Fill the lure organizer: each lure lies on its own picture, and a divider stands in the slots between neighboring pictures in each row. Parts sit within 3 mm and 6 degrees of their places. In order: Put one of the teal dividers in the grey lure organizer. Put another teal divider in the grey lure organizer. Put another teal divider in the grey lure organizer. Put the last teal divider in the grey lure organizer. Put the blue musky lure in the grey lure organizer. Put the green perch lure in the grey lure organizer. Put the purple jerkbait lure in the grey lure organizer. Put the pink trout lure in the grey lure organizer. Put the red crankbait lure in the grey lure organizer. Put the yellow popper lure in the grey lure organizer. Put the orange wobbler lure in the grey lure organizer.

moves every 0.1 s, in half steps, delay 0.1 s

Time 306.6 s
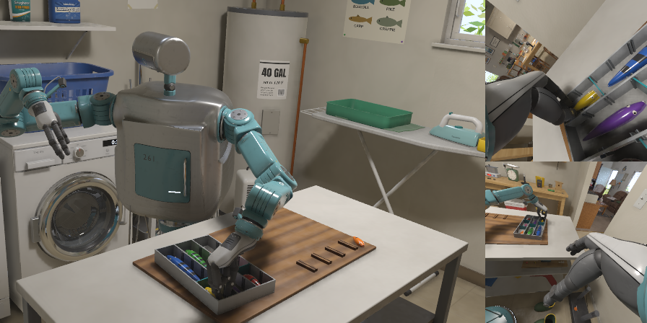C517 R383604594545588512526500403096t515488623i521606624m504606625e318605657 L499652499504600492574502568004t515467624i516442625m507455565e531618585

L500488500m500501507
L499470498i500499500
L495454496m499499504
L484460489m499500502
L474478481m500500502
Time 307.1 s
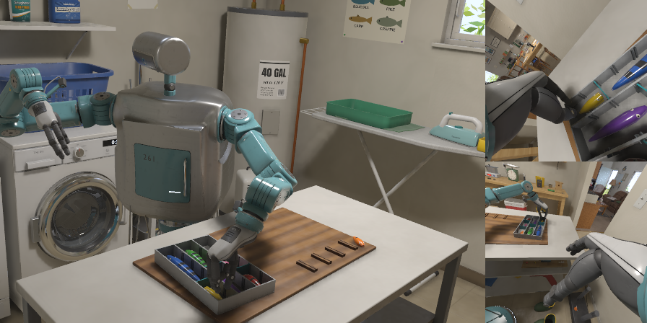C517 R383604594545588512526500403096t515488623i521606624m504606625e318605657 L498645498504600492574503568004t515467625i516440625m506456572e530614583

L479492484m500500502
Lm500500502
hold
hold
hold
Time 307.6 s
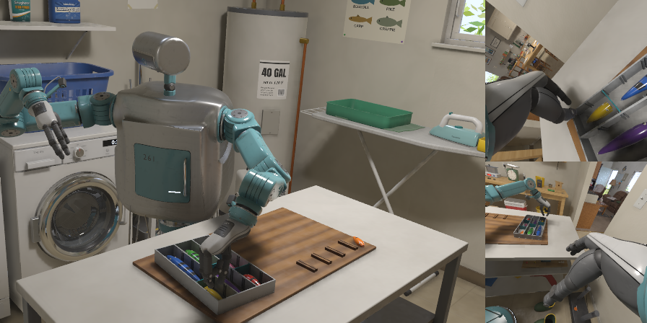C517 R383604594545588512526500403096t515488623i521606624m504606625e318605657 L495644496504600492574502568004t515467625i516440625m506456574e526612581

hold
L494508521497500497500t500497500i500502500
L488516544493500494500t500497499i500502499
L485524556491500494500t500493498i501506498m500500498
L485526554491500495500t500499500i500501500m500501500
L490532535495500496500t500497499i500503499m500500499e534524526
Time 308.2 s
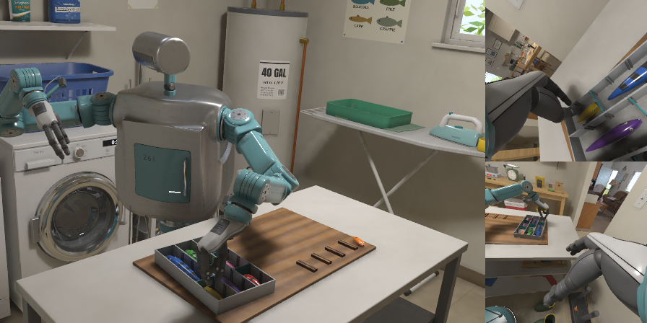C517 R383604594545588512526500403096t515488623i521606624m504606625e318605657 L492648506509599486574503568000t515462623i516444624m506456573e537621588

L496534514t501495499i501505499m500500497
L499528502t501492497i502508497m500500497
L498520501i501506498m500500497
L500508500t499504502i499496502m500500503
Lt499503501i499497501m500500503
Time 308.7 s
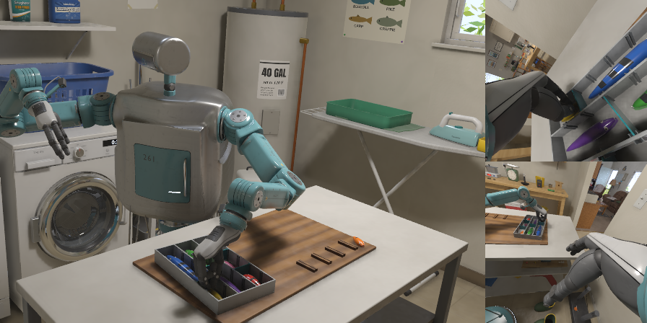C517 R383604594545588512526500403096t515488623i521606624m504606625e318605657 L492654508509598485574503568000t516459622i517447623m506457570e538624590

Lt500499500i499500500m500500501
Lt500501500i500499500m500500501
Lt500497499i500503499m500500499
Lt500496499i500504499m500500498
L500502500t501495499i501505499m500500497
Li500503499m500500497
Li501504499m500500497
Lt500496499m500500497
Lt500498499i500502499m500500497
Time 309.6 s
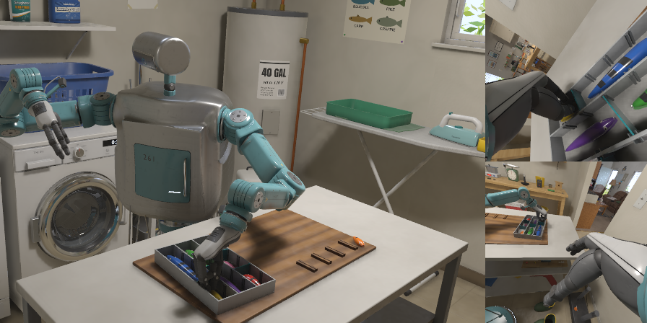C517 R383604595545588512526500403096t515488623i521606624m504606625e318605657 L492654507509598485574503568000t515459623i517447624m506456567e538624590

Lm500500497
Lt501500500i500501500m500499499
Lt500499500
L500502500t500498499i500503499m500500501
Lt500498499i500502499
Lt500499500i500501500
Lt500500501i500500501m500500501
Lt500498500i500502500
Lt500499500i500501500
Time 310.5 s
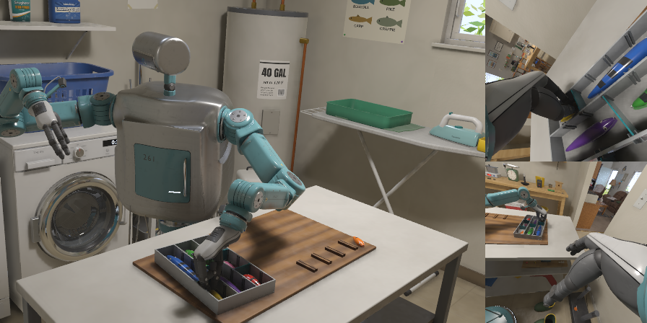C517 R383604595545588512526500403096t515488623i521606624m504606625e318605657 L492654508509598485574503567000t515459624i516447625m506456568e538624590

L501502498i500500499m500500501
L503500497m500500502
L503496497
L501490496i500500501m500500502
L501476496t500502500i500499500m500501502
L501458496t500503501i500498501m500501504
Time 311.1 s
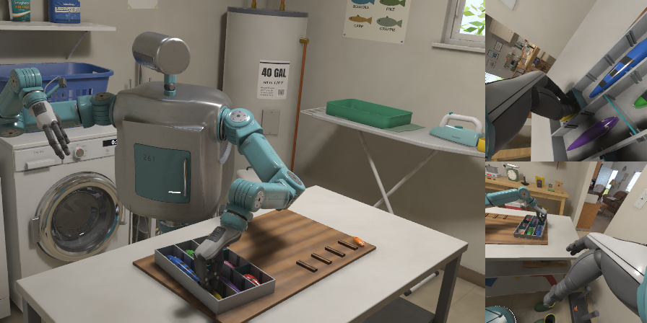C517 R383604594545588512526500403096t515488623i521606624m504606625e318605657 L492653507510598486574503567000t515459624i516445625m506456570e538622590

L505456483502504501500
L505474481
Lt500501500
hold
hold
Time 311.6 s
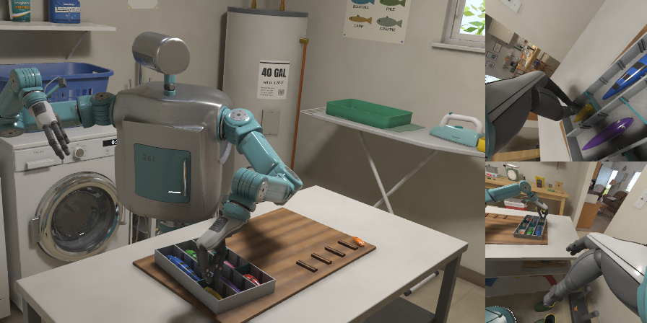C517 R383604594545588512526500403096t515488623i521606624m504606625e318605657 L493646504509599486575502566000t515462625i516443626m506457574e536619587

L504496486502502501500
L507492467504506499500
L507488458504508499500
L506490464504508499500
L506494477
